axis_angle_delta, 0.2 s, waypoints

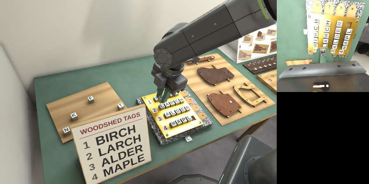R 461 -15 92, 1 1 -100, -96 27 0, 17. Base. Camera 300 381 554, 37 -57 -74, -76 -64 10

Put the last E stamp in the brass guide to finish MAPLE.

position: -5.7 -2.1 -0.1; rotation: -0.07 0.08 -0.99 5.0; gripper: 0.0
